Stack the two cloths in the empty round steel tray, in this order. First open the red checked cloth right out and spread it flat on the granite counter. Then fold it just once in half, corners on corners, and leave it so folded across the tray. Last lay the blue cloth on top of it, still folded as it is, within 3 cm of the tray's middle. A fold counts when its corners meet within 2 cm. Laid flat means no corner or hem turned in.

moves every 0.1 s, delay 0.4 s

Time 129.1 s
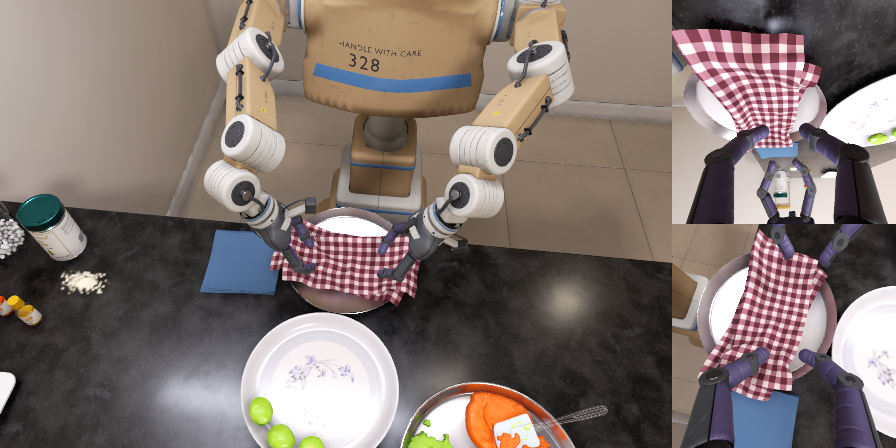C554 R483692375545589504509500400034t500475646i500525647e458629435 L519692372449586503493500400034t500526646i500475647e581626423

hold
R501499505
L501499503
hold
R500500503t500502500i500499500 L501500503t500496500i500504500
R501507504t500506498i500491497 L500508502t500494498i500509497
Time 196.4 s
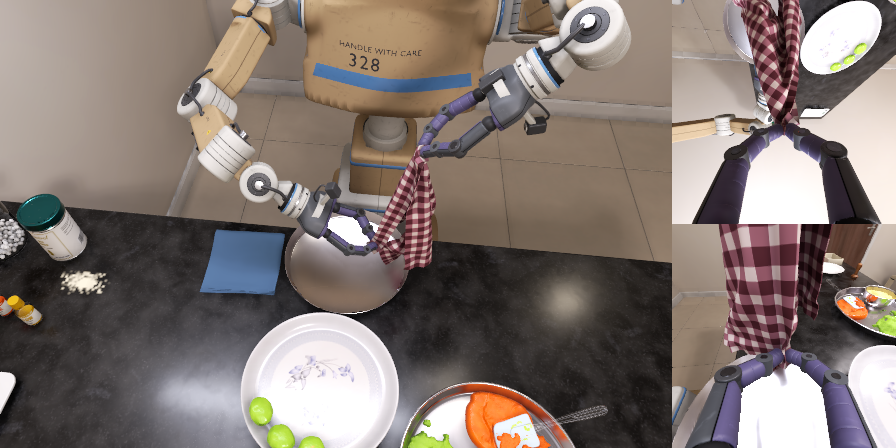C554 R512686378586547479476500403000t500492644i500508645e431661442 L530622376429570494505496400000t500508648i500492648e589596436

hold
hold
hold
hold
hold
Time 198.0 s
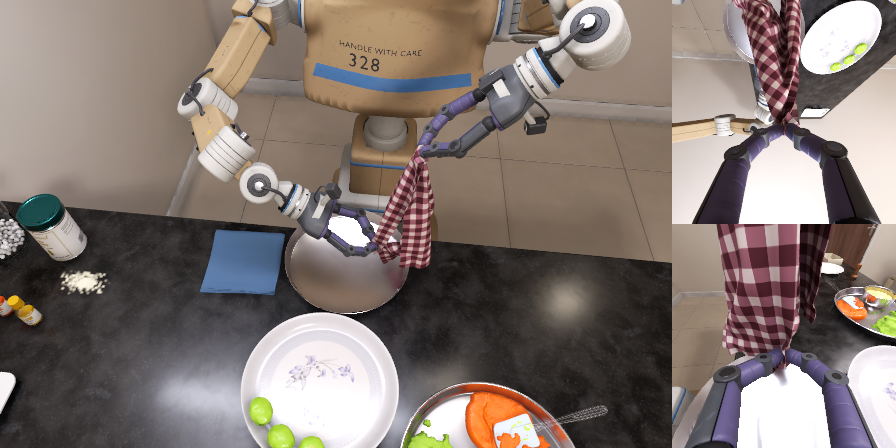C554 R513686377586547479476500403000t500491643i500508644e432660442 L529622376429570494505496400000t500508648i500492648e589596436

Rt500501500
hold
hold
hold
hold
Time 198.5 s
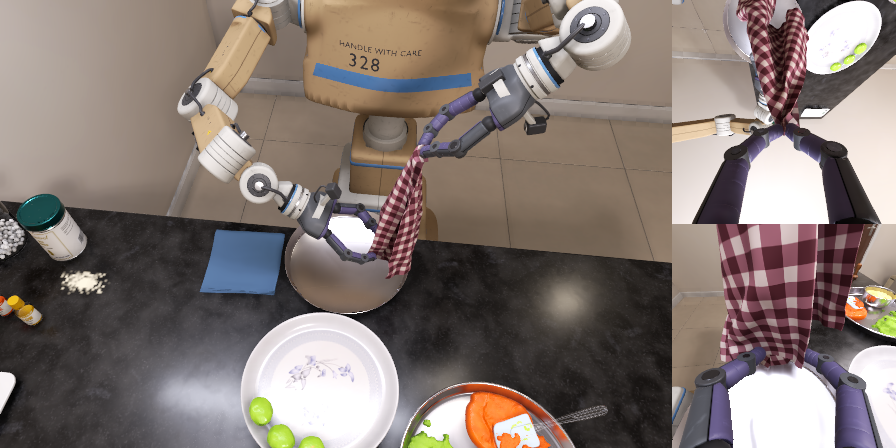C554 R513686377586547479476500403041t500471646i500528647e432660442 L529622376429570494505496400000t500508648i500492648e589596436

hold
hold
hold
hold
hold
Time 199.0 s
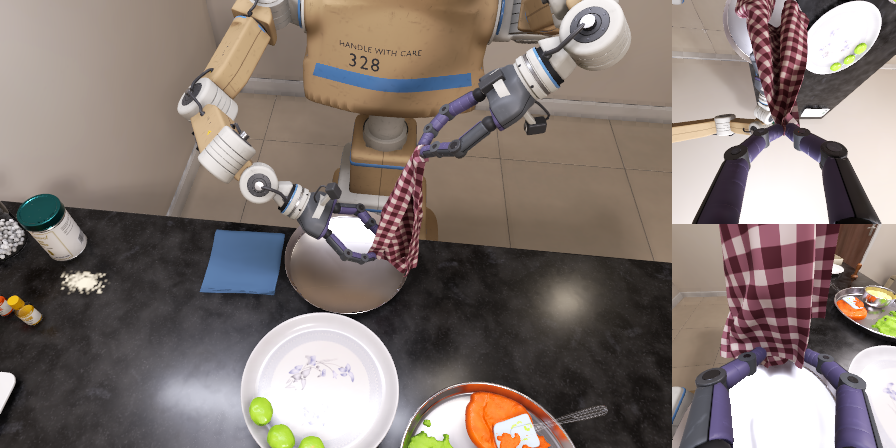C554 R513686377586547479476500403040t500471646i500528647e432660442 L529622376429570494505496400000t500508648i500492648e589596436

hold
hold
hold
hold
hold
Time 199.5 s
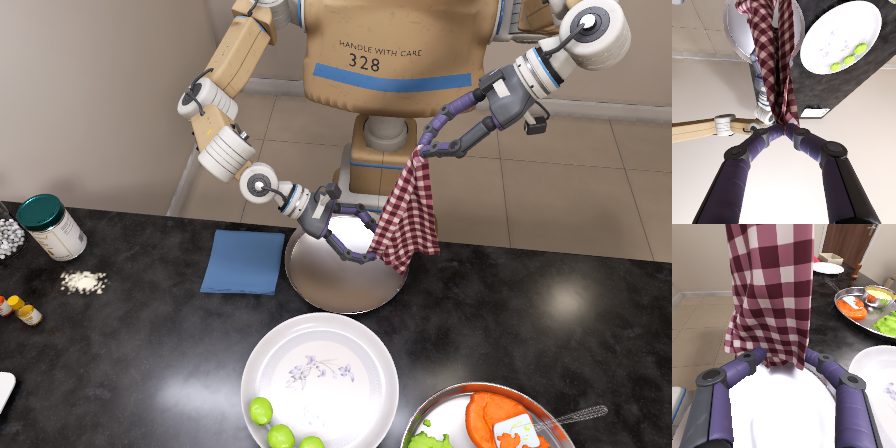C554 R513686377586547479476500403040t500471646i500528647e432660442 L529622376429570494505496400000t500508648i500492648e589596436

hold
hold
hold
hold
hold
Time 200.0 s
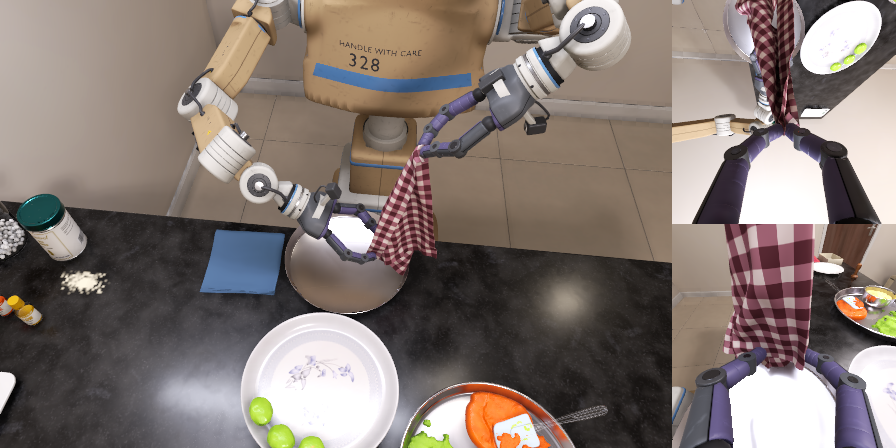C554 R513686377586547479476500403040t500471646i500528647e432660442 L529622376429570494505496400000t500508648i500492648e589596436

hold
hold
hold
hold
hold
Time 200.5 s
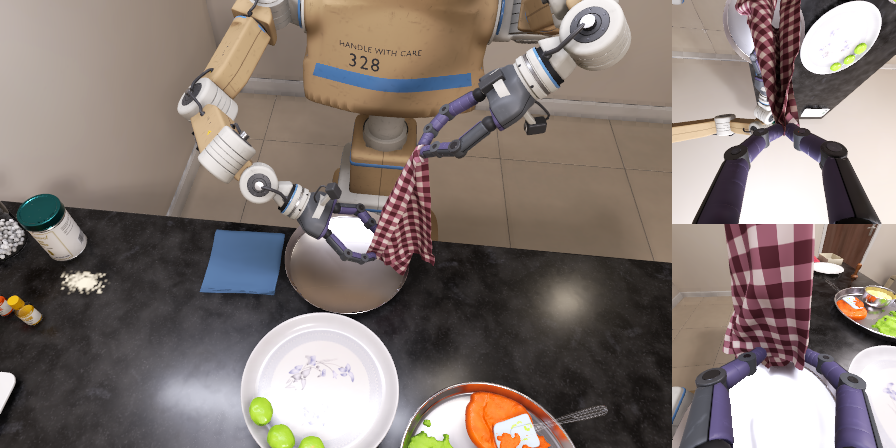C554 R513686377586547479476500403040t500471646i500528647e432660442 L529622376429570494505496400000t500508648i500492648e589596436

hold
hold
hold
hold
hold
hold
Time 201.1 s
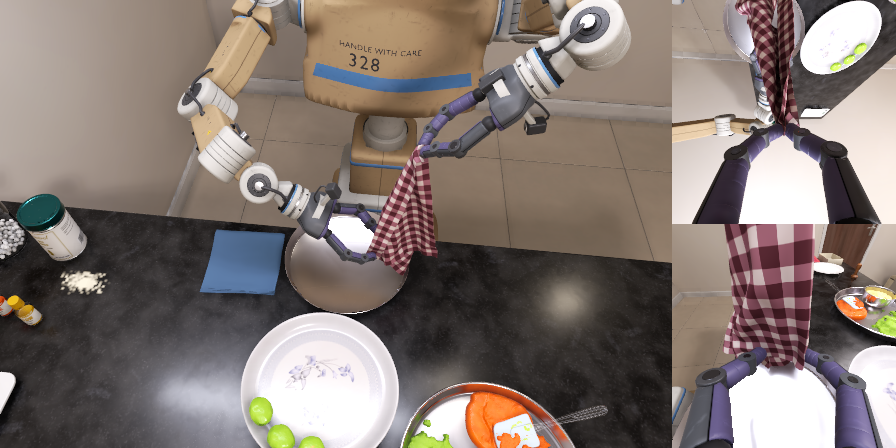C554 R513686377586547479476500403040t500471646i500528647e432660442 L529622376429570494505496400000t500508648i500492648e589596436

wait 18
R501498500t500503500i500497500
R502498499t500506500i500494500
R503498498
R503498498t500506500i500494500
R503498498t500506500i500494500
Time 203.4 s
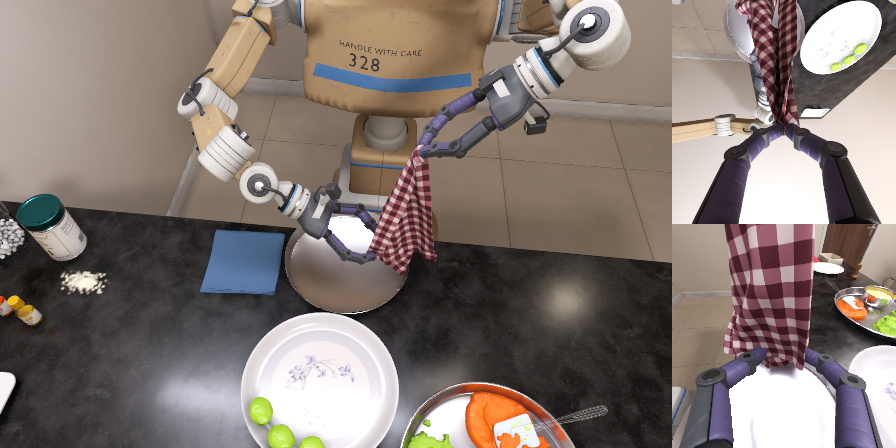C554 R513686377586547479476500403040t500471646i500528647e432660442 L529622376429570494505496400000t500508648i500492648e589596436

R502498498t500506500i500494500
R501498498t500506500i500494500
R500498499t500506500i500494500
R500499499t500506500i500494500
R500499499t500506500i500494500
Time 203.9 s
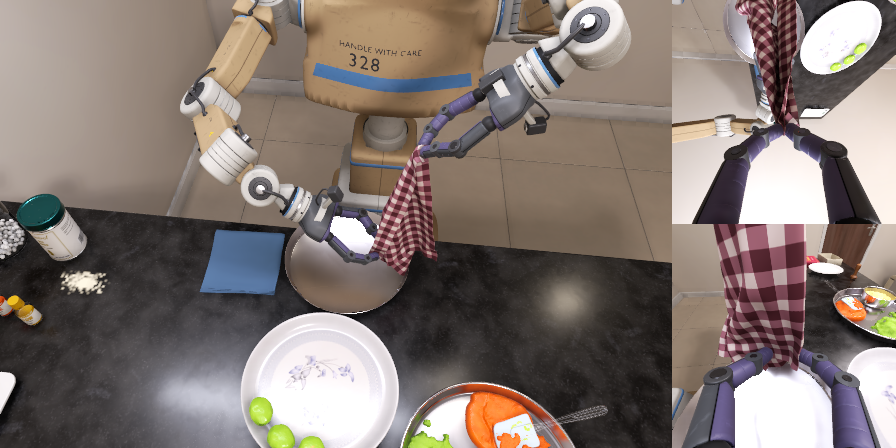C554 R514686376586547479476500403024t500480646i500520647e434659441 L529622376429570494505496400000t500508648i500492648e589596436

R500498499t500506500i500494500
R500498499t500506500i500494500
Rt500506500i500494500
Rt500507499i500493499
Ri500491499
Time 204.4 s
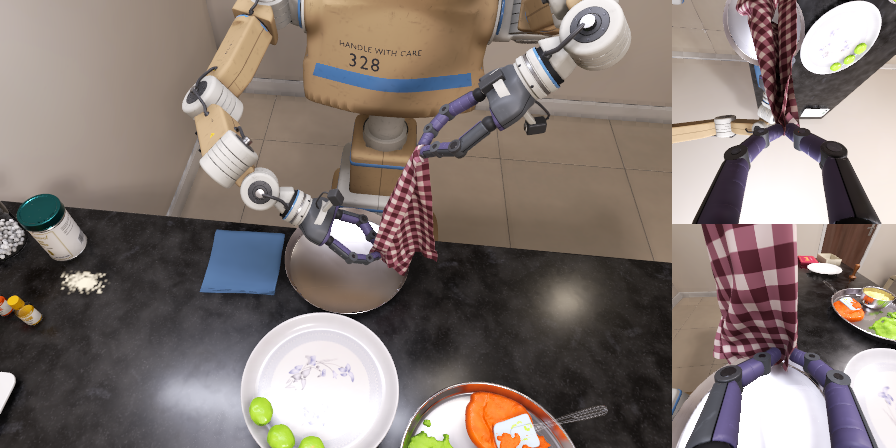C554 R513686374586547479476500403005t500490646i500512647e435657440 L529622376429570494505496400000t500508648i500492648e589596436

Rt500513494i500481491
Rt500523487i500467480
Rt500531480i500457469
hold
hold
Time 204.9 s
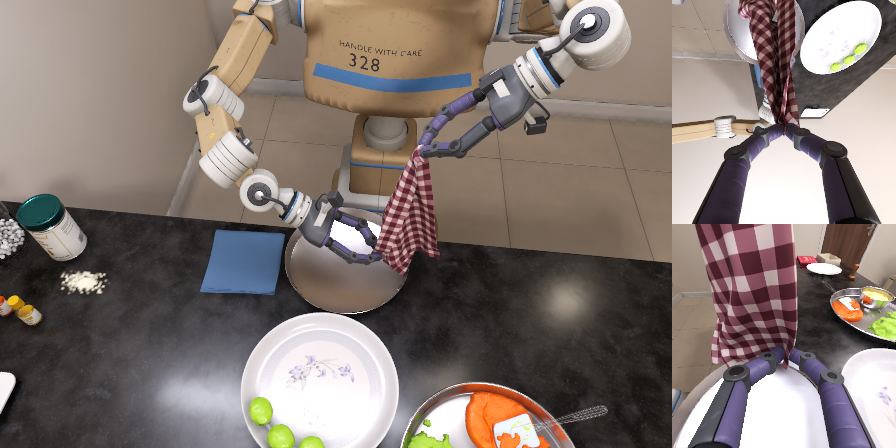C554 R513686373586547479476500403000t500493648i500509649e436657440 L530622376429570494505496400000t500508648i500492648e589596436

hold
hold
hold
hold
hold
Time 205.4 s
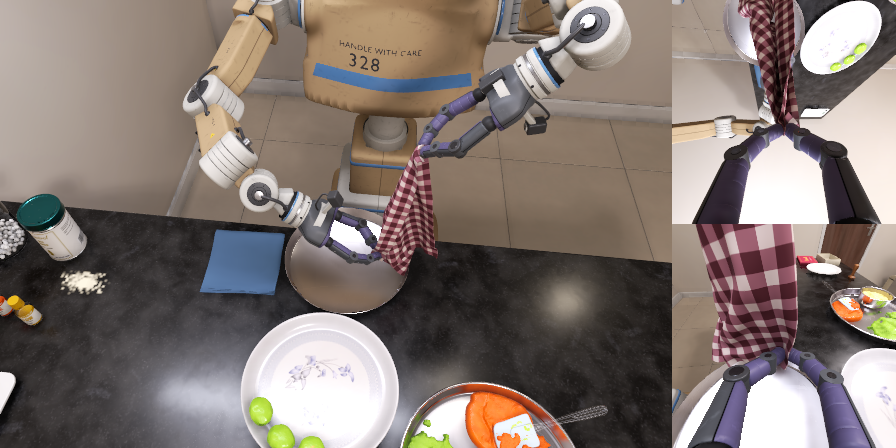C554 R513686373586547479476500403000t500494647i500508648e436657440 L530622376428570494505496400000t500508648i500492648e589596436

hold
hold
R492495502500499501500 L502500501
R482490502500499502500 L503501499
R475485502501500503500 L504502496499499501500
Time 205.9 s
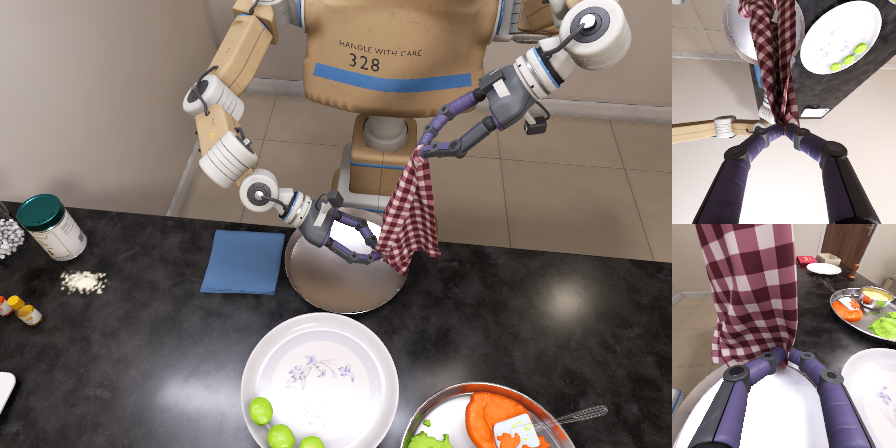C554 R513686373586547479476500403000t500494647i500508648e436657440 L530622376428570494505496400000t500508648i500492648e589596436

R470482502501500504500 L504502495
R467479502501499505500 L506503493
R467477502501498505500e498461498 L507504493500500501500
R467473500502498505500e505451498 L509506492
R467469498502498506500e515445498 L510508490
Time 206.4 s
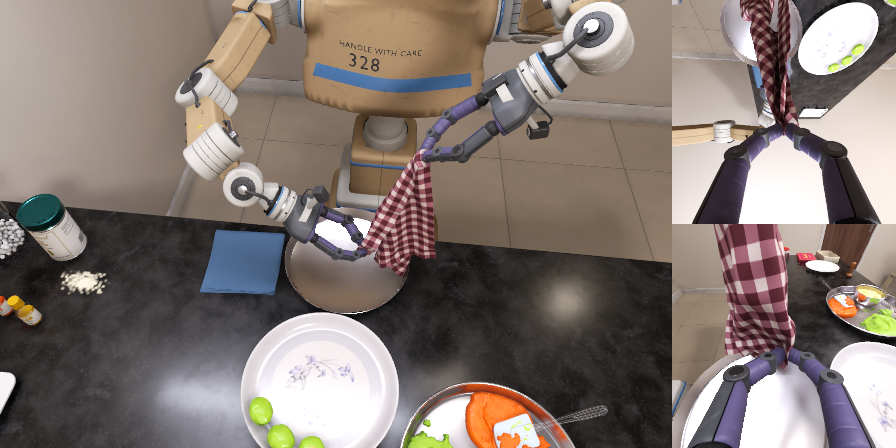C554 R505682373584550479476500403000t500494647i500508648e433653440 L531622374428569493506496400000t500508648i500492648e589597435

R469465496501499506500e526449498 L510509490
R472462496500500506500e527459499 L508510490
R478461496498500505500 L506509491499499501500
R484464497497500505500 L503508492
R488465498495500505500 L502508492498499500500
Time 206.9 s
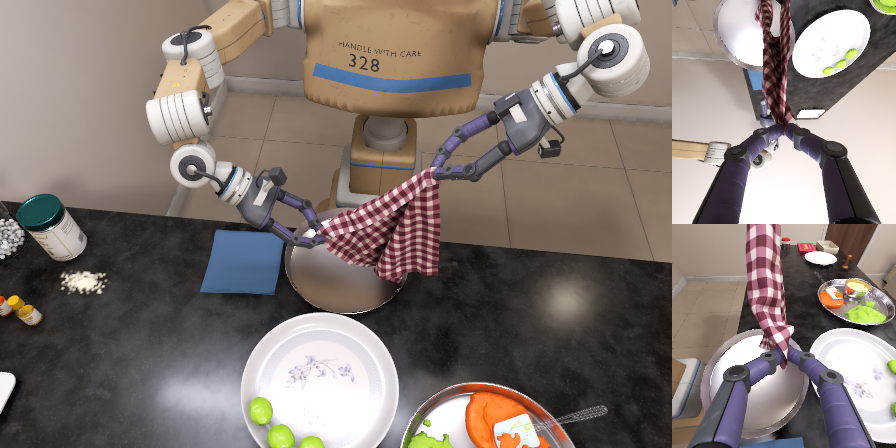C554 R486669371580558483479500402000t500494647i500508648e432632440 L534626368428569493506496400000t500508648i500492648e590600433

R489464497493501505500 L501508492498498500500
R491465496493502505500 L501507493498498500500
R491465496493503505500 L501507493498498500500
R492470497493502504500 L502506494
R495478499495501503500 L501505497499499500500
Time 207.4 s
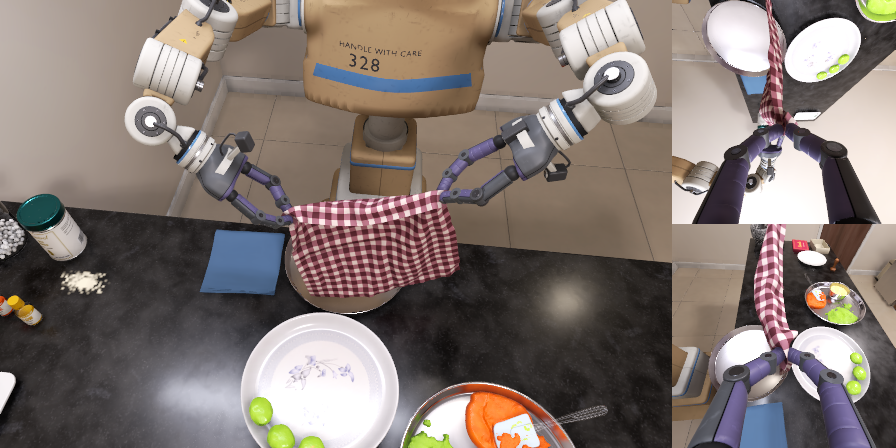C554 R475649367574564479479493403000t500494647i500508648e440615442 L536631362428568491507494400000t500508648i500492648e589605430

R497487500497501502500 L501503500499499500500
hold
R501499503
hold
hold
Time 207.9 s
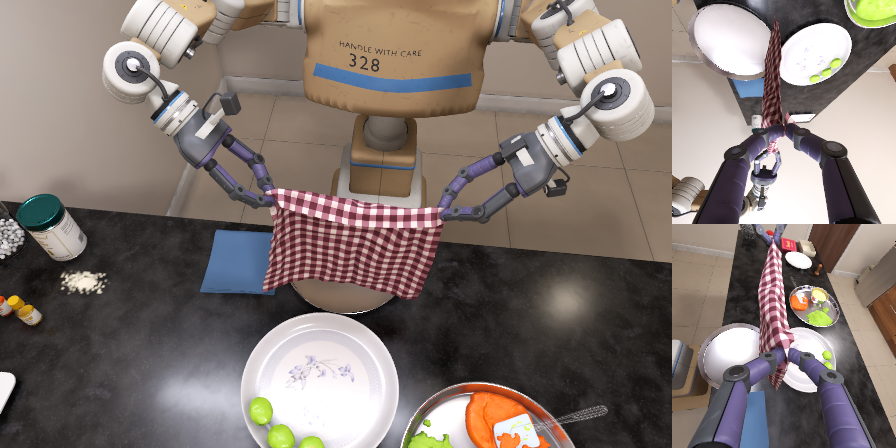C554 R471634364569566470477481405000t500494647i500508648e443608444 L537634357428568488509492401000t500508648i500492648e588609428

hold
hold
R502500504
R502500505i500458470
hold
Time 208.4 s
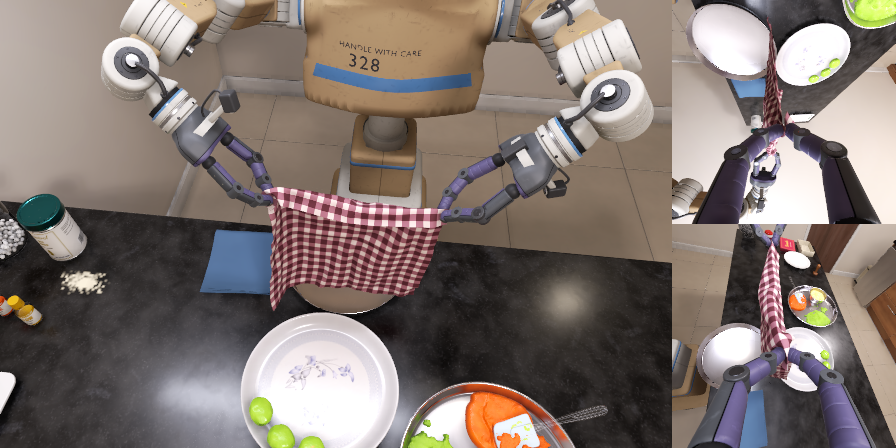C554 R470634364568566469477480405000t500494647i500508648e443608444 L537634357428568488509492401000t500508648i500492648e588609428

R501500504
hold
hold
hold
hold
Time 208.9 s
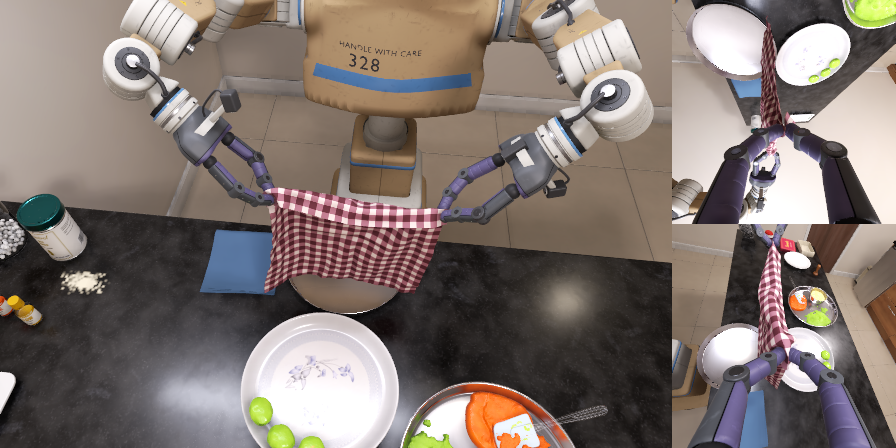C554 R471634364568566469477480405000t500495647i500509649e443607444 L537634357428568488509492401000t500508648i500492648e588609428

hold
hold
hold
hold
hold
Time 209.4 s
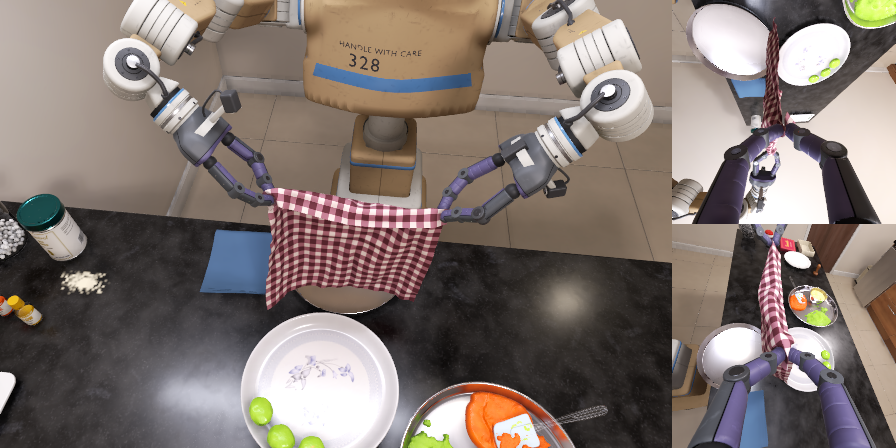C554 R471634364568566469477480405000t500495647i500508648e443607444 L537634357428568488509492401000t500508648i500492648e588609428

hold
R501505502500499501500 L501505503500501500500
R501511502500498503500 L501511502500502499500
R502517502502498504500 L501518502500503498500
R502520504504497504500 L501521505501503497500
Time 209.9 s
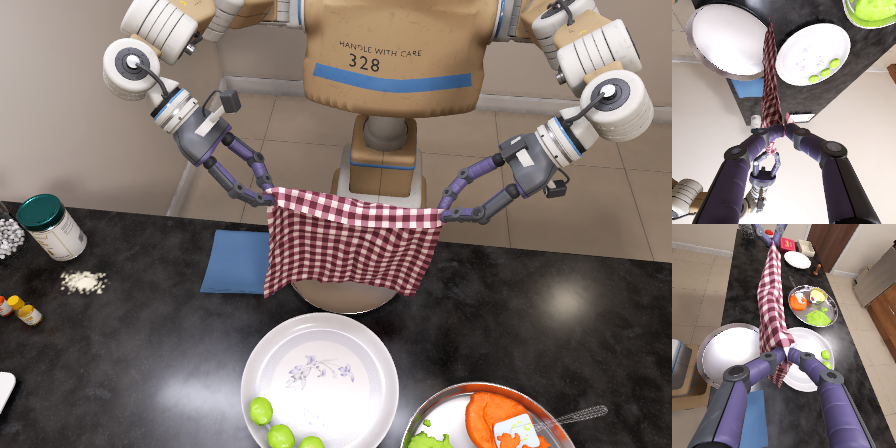C554 R471634364568566469477480405000t500494647i500509649e443607444 L537634357428568488509492401000t500508648i500492648e588609428

R502520512507496500500 L502520513503503494500
R503520521510495496500 L502519521504503491500e495498502
R503520526510496498500 L502519526504502491500t500482491i500525487e499493503
R503522527508497503500 L502522529503501492500t500479489i500528484e509492503
R505522528506498507500 L504524530502501494500t500477487i500531481e521495500
